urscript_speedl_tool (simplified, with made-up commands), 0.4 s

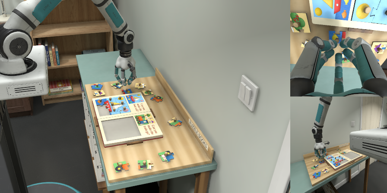R -89 824 1480, 0 100 0, -85 0 53, 21, tips 0 -19 146, 17 -6 147, 11 15 147, -11 15 146, -18 -5 146. Base. Camera 911, 1 53 85, 100 -1 0

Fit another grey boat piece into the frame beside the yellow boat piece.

speedl(in_tool([-0.009, -0.001, -0.002, 0.00, 0.00, 0.00]), a=5)
rq_move(222)
set_thumb([0.000, 0.000, 0.000])
set_index([0.000, 0.000, 0.000])
set_middle([0.000, 0.000, 0.000])
set_ring([0.000, 0.000, 0.000])
set_little([0.000, 0.000, 0.000])
set_base([0.000, 0.000, 0.000])
